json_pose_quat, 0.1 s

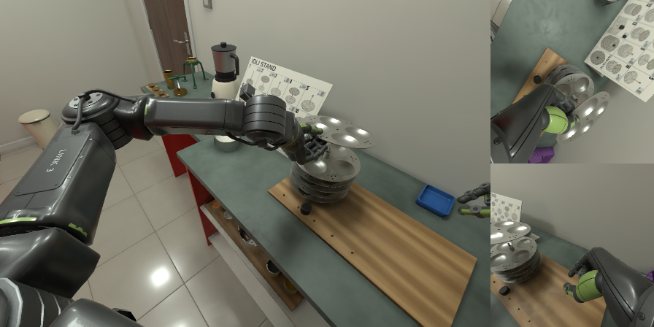R 460 -290 223, 16 54 -83, 96 -27 1, 5, tips 15 32 124, 16 61 125, 7 44 74, -10 40 66, -22 39 60. L 550 4 256, 76 -64 -8, -8 -21 97, 0, tips 15 -43 124, 19 -55 125, 3 -51 125, -13 -48 121, -27 -51 109. Base. Camera 100 27 545, 68 25 -68, 34 -94 0
{"right": {"position": [0.460, -0.290, 0.223], "rotation": [0.174, -0.761, -0.579, -0.237], "gripper": 0.005, "thumb": [0.015, 0.032, 0.124], "index": [0.016, 0.061, 0.125], "middle": [0.007, 0.044, 0.074], "ring": [-0.010, 0.040, 0.066], "little": [-0.022, 0.039, 0.060]}, "left": {"position": [0.550, 0.004, 0.256], "rotation": [0.583, 0.694, 0.237, 0.350], "gripper": 0.000, "thumb": [0.015, -0.043, 0.124], "index": [0.019, -0.055, 0.125], "middle": [0.003, -0.051, 0.125], "ring": [-0.013, -0.048, 0.121], "little": [-0.027, -0.051, 0.109]}, "base": [0.000, 0.000, 0.000]}

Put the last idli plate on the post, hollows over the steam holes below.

{"right": {"thumb": [0.014, 0.032, 0.124], "index": [0.015, 0.061, 0.126], "little": [-0.021, 0.039, 0.060]}, "left": {"position": [0.549, 0.005, 0.242], "rotation": [0.584, 0.690, 0.235, 0.359], "thumb": [0.015, -0.067, 0.112], "index": [0.020, -0.040, 0.118], "middle": [0.005, -0.042, 0.120], "ring": [-0.012, -0.048, 0.121], "little": [-0.028, -0.052, 0.109]}}
